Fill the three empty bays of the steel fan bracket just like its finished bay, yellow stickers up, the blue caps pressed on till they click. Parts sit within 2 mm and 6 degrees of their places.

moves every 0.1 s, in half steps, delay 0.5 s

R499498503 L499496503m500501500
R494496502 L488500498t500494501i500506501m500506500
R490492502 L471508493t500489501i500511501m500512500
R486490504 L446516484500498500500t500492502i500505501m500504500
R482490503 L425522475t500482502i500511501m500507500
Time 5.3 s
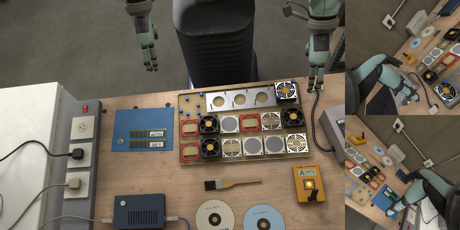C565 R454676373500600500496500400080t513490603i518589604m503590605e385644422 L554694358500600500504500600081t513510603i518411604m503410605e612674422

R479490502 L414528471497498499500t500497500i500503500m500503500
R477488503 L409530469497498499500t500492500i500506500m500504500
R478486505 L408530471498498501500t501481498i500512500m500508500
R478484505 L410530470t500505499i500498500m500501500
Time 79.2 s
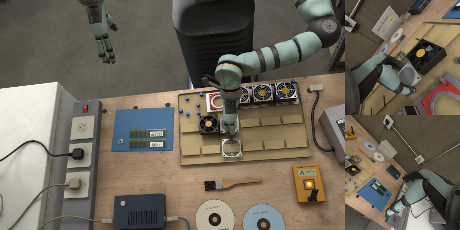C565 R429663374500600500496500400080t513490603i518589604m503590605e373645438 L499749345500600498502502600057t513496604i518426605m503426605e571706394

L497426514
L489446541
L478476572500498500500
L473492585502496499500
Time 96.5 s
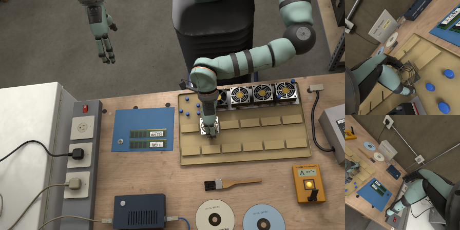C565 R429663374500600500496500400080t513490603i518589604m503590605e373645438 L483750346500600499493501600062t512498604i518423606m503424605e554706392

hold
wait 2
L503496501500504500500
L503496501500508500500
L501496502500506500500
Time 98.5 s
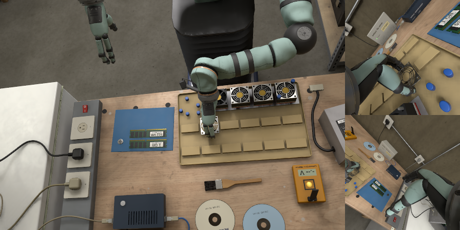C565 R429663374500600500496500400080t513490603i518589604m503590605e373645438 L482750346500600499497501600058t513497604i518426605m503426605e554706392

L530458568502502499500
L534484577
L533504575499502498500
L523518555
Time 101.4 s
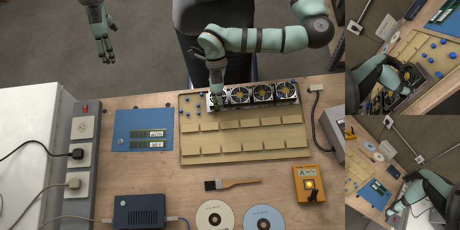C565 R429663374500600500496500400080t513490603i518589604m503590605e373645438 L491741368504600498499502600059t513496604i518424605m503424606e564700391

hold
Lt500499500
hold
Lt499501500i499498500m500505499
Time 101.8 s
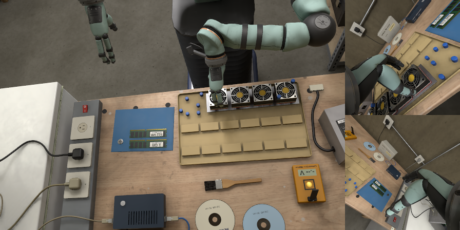C565 R429663374500600500496500400080t513490603i518589604m503590605e373645438 L491735368504600498499502600065t513499604i518422605m503422606e564696390

Lt500505500i498494500m500520493
Lt499509500i496491499m501537475
Lt500509499i496491498m502535462
Lt500507499
Lm501506483
Lm501502494
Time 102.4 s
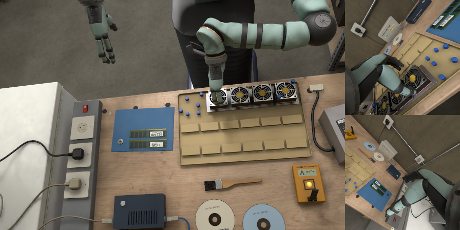C565 R429663374500600500496500400080t513490603i518589604m503590605e373645438 L491735368504600498499502600064t513500604i517421605m503425605e564695390

Lm500500496
Lm500500496
Lt500499500i500502501
Lt500494502i500512502m500500499
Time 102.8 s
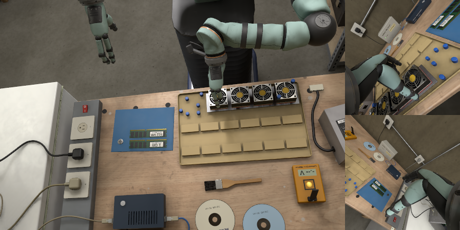C565 R429663374500600500496500400080t513490603i518589604m503590605e373645438 L491735368504600498499502600060t512510603i513411604m505463568e564695390

L498496505501498502500t500489501i500517501
L494496507t500485501i500514501
L492496508501498502500t500488500i500510500
L489496509t500490500i500511500
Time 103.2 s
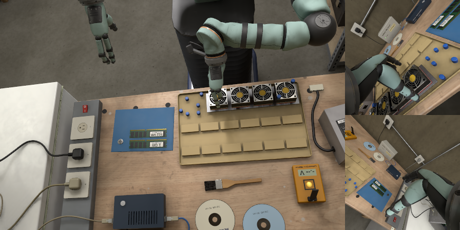C565 R429663374500600500496500400080t513490603i518589604m503590605e373645438 L491735368504600498499502600061t513511603i513411604m505464563e564695390

L488498512499498503500t500489500i500511500
L484498513t500489500i500511500
L480498515501498502500t500491500i500510500
L478500516t500491500i500506500
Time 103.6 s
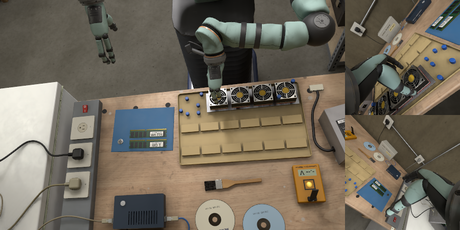C565 R429663374500600500496500400080t513490603i518589604m503590605e373645438 L490735368503600499498501600040t513498605i513427605m505464562e563695390

L476502516501498502500t500493500
L476506516t500497499i500505499m500500499
L478510516500500504500t500498500i500502500m500499500
L482512514t500499500m500499500
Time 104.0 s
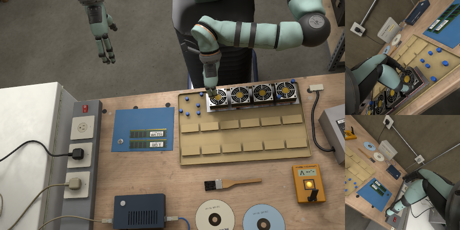C565 R429663374500600500496500400080t513490603i518589604m503590605e373645438 L486735371502600499496501600022t513486605i513440606m505464562e560694389

L486516512t500496499i500502499m500500499
L491516510t500497500i499500500m500500501
L495516509t500497499i500502499m500501500
L496514506t500498500i500502500m500500499
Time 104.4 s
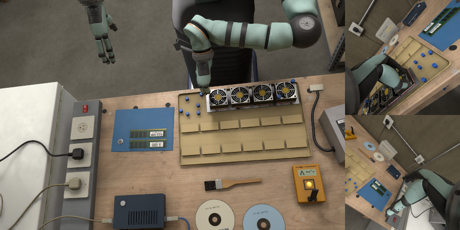C565 R429663374500600500496500400080t513490603i518589604m503590605e373645438 L481736374501600500495500600011t513479604i513446605m505464562e554694389

L499512503t500499500i500499500m500500501
L501510502m500500501
L502506504m500500501
L502502504
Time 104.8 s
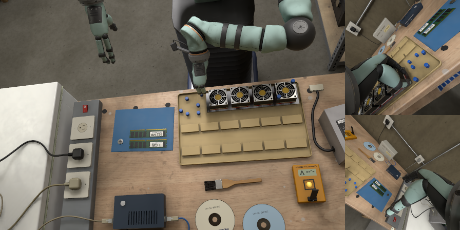C565 R429663374500600500496500400080t513490603i518589604m503590605e373645438 L478740376500600499495500600008t513476604i513447605m505463562e551697389

hold
hold
L503498501
L503510501
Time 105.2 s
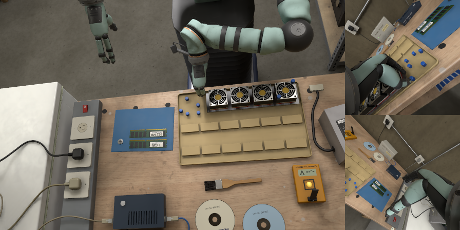C565 R429663374500600500496500400080t513490603i518589604m503590605e373645438 L477744376500600500495500600007t513475604i513447605m505463563e550699390

L503522501502498499500
L503516497
L502504490
L504498488
L504496488
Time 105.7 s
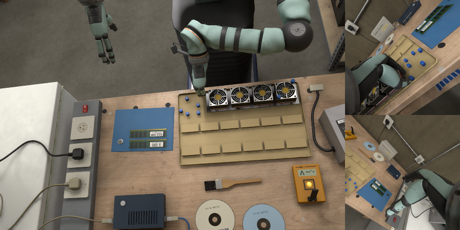C565 R429663374500600500496500400080t513490603i518589604m503590605e373645438 L477745376500600499495501600008t513475604i513446605m505463563e550700390

L502496488
L502496488
hold
hold
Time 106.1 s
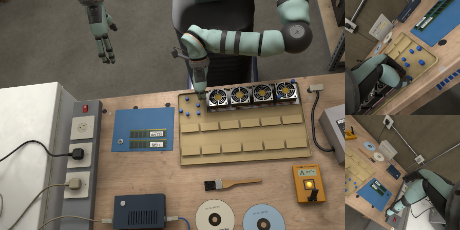C565 R429663374500600500496500400080t513490603i518589604m503590605e373645438 L477748374500600501494499600008t513475604i513446605m505463563e550702390

L502496506
L502496510e499508503
L502496510
hold
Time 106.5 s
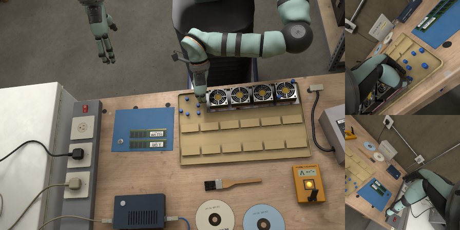C565 R429663374500600500496500400080t513490603i518589604m503590605e373645438 L477748371500600501494499600008t513475604i513446605m505463563e551702390

hold
hold
L502500504
L502504504498502501500
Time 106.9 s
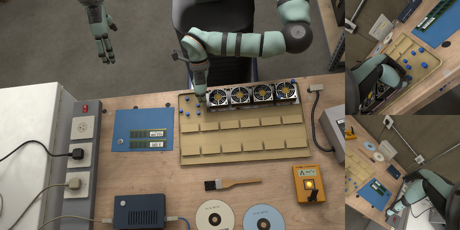C565 R429663374500600500496500400080t513490603i518589604m503590605e373645438 L477748372500600500494500600008t513475604i513446605m505463563e551703391

L503506503
L503506501
hold
hold
hold
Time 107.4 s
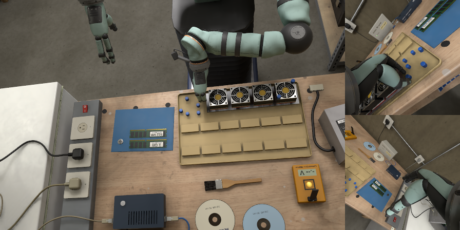C565 R429663374500600500496500400080t513490603i518589604m503590605e373645438 L477748373500600500495500600008t513475604i513446605m505463563e551703391

Lt499496500i500504500
hold
Lt500496500i501504500
Lt500498500
Lt501495498i501506498m500500498
Lt501494498m500500497
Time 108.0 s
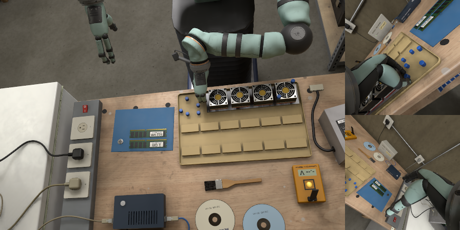C565 R429663374500600500496500400080t513490603i518589604m503590605e373645438 L477750373500600500495500600008t513475604i513446605m505463563e551705391

L503496503t501493498i501507498
L503494503m500500497
L503482501i501505499
L503462501i500506498m500500497
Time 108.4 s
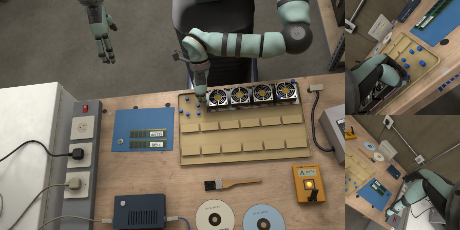C565 R429663374500600500496500400080t513490603i518589604m503590605e373645438 L477750373500600500495500600003t512472604i514449605m505463563e551705391

L512440502
L529420503
L558428504i501506498m500500497
L587456505
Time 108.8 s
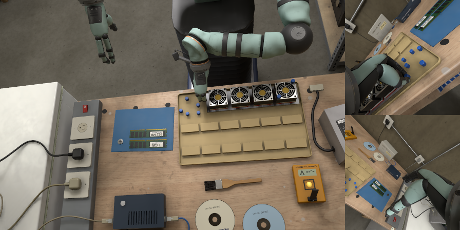C565 R429663374500600500496500400080t513490603i518589604m503590605e373645438 L477749373500600500495500600001t513471604i514451605m505463560e551704391

L604480504e598494517
L610492504e604510530
L610498504
L608500505501498497500
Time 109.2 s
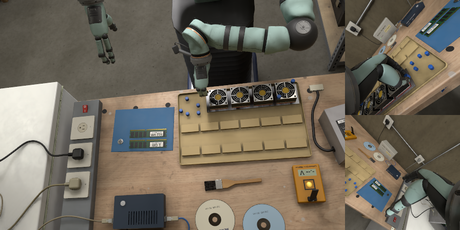C565 R429663374500600500496500400080t513490603i518589604m503590605e373645438 L480737373500600499495501600001t513471604i513451605m505463557e554696389

L608500505
L608502505
L591510505
L562518504e554512551
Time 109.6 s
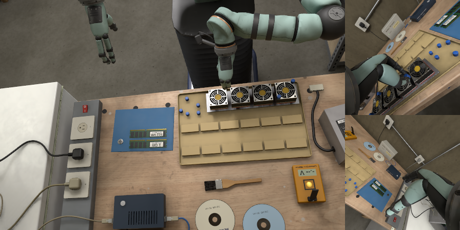C565 R429663374500600500496500400080t513490603i518589604m503590605e373645438 L501731373499600499495501600001t513471604i513451605m505463554e575693393

L535518501e526516530
L513508501
hold
hold
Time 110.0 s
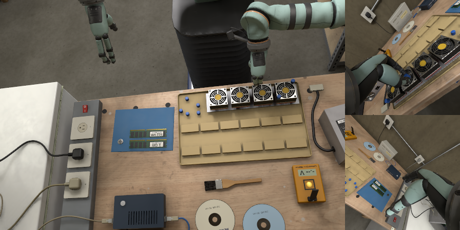C565 R429663374500600500496500400080t513490603i518589604m503590605e373645438 L525732374500600499495501600001t513471604i513451605m505463554e598692406

hold
hold
hold
L499498503
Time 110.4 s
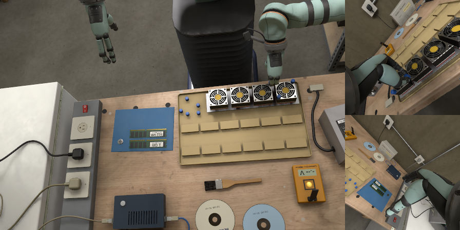C565 R430663374500600500496500400080t513490603i518589604m503590605e373645438 L534735374500600500495500600001t513471604i513451605m505463554e606694414

hold
L498498501
hold
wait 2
L500498504500502500500
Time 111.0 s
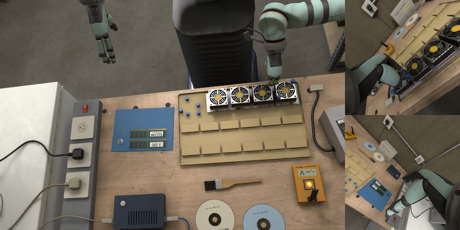C565 R429663374500600500496500400080t513490603i518589604m503590605e373645438 L534735374500600500495500600001t513471604i513451605m505463554e606694414

L500502504
L499506503
L501508502
L501506502
hold
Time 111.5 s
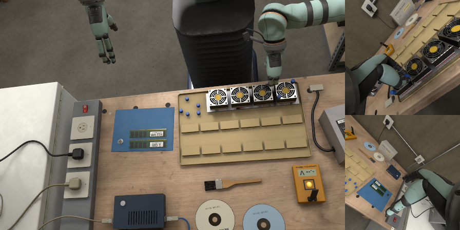C565 R429663374500600500496500400080t513490603i518589604m503590605e373645438 L534736374500600500495500600001t513471604i513451605m505463554e606695414

L499500503
hold
hold
L501496502t500496499i501504499
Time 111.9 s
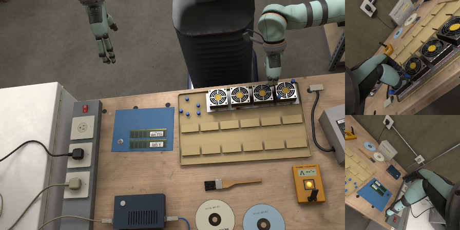C565 R429663374500600500496500400080t513490603i518589604m503590605e373645438 L534737374500600500495500600001t513471604i513451605m505463554e606696414

Lt500499500i500501500
Lt500501500i500499500
Lt500501500
Lt500502500i500498500
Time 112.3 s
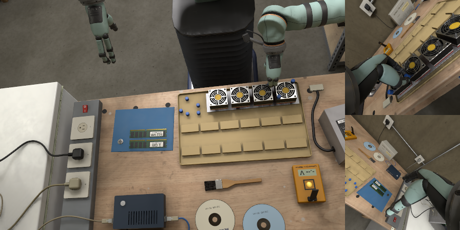C565 R429663374500600500496500400080t513490603i518589604m503590605e373645438 L533738374500600500495500600001t513471604i513451605m505463554e606696414

Lt500502500
hold
Li499498500m500500502
Lt500501500m500502503
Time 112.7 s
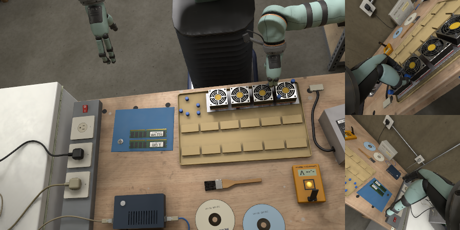C565 R429663374500600500496500400080t513490603i518589604m503590605e373645438 L534738374500600500495500600003t513472604i513450605m505463554e606696414

L501488502m500500506
L501480502
L498478501m500499504
L499480498
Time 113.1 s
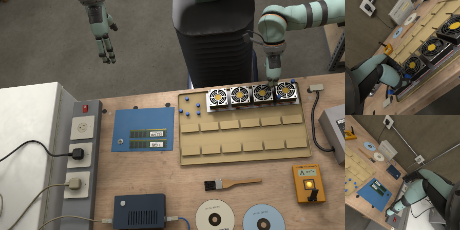C565 R429663374500600500496500400080t513490603i518589604m503590605e373645438 L534738374500600500495500600006t512474604i513448605m505463554e606696414

L501488487m500500502
L502496480
L502504484
L500510496
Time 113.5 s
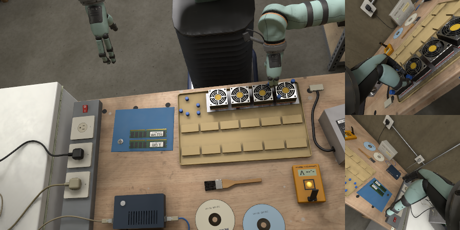C565 R429663374500600500496500400080t513490603i518589604m503590605e373645438 L534736374500600500495500600007t512474604i513446605m506464559e606695414

L501512502
L499510503
L501508502t500501500
hold
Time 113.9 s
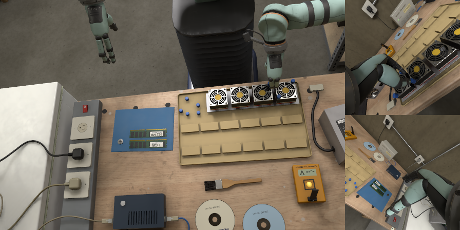C565 R429663374500600500496500400080t513490603i518589604m503590605e373645438 L534734371500600500495500600007t512475604i513446605m506464562e605694413

L503494501
L501484502t500502501
L501482502
hold
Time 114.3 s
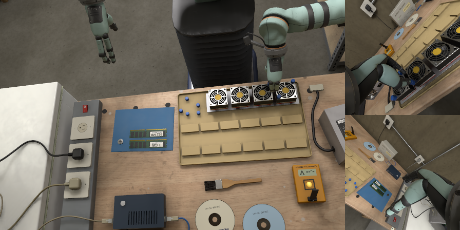C565 R429663374500600500496500400080t513490603i518589604m503590605e373645438 L533736370500600500495500600007t512474604i513446605m506464562e605695413

hold
Lt500499500
L496498502
L481498497
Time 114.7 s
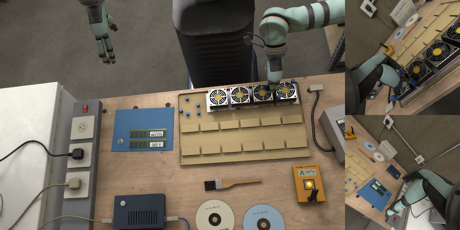C565 R429663374500600500496500400080t513490603i518589604m503590605e373645438 L534735370500600500495500600008t512475604i513446605m506464562e605695413

L461496495
L433496491
L413498489
L403496486
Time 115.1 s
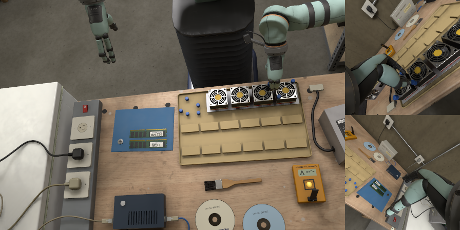C565 R429663374500600500496500400080t513490603i518589604m503590605e373645438 L534734371500600500495500600008t512476605i513446605m506464562e605694413

L401496487
L401496487
L403496486e403510465
L403496486e404510473
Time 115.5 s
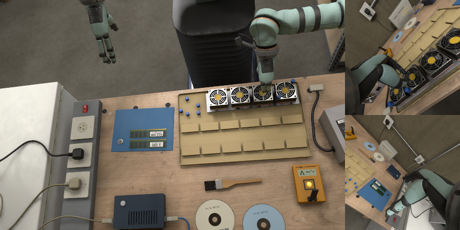C565 R430663374500600500496500400080t513490603i518589604m503590605e373645438 L525734369500600500495500600007t512475605i513446605m506464562e597695406

L403496486e404506482
L403496486
L406500487
L413518489
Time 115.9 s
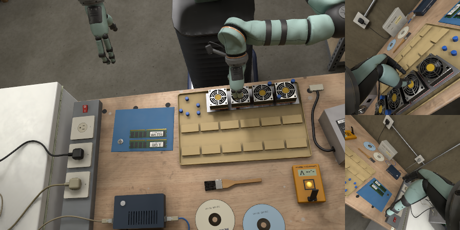C565 R429663374500600500496500400080t513490603i518589604m503590605e373645438 L503734365501600500495500600007t512475605i513446605m506464562e576696394

L424534490497500503500
L454542493
L484538498
L498522501
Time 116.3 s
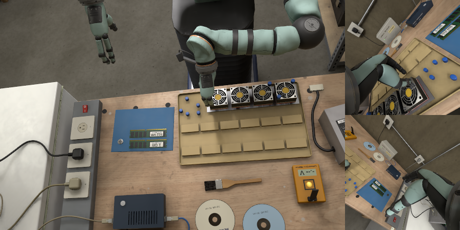C565 R429663374500600500496500400080t513490603i518589604m503590605e373645438 L481734361501600501495500600007t512475605i513446605m506464562e554696389

L503506501
hold
hold
L503508501
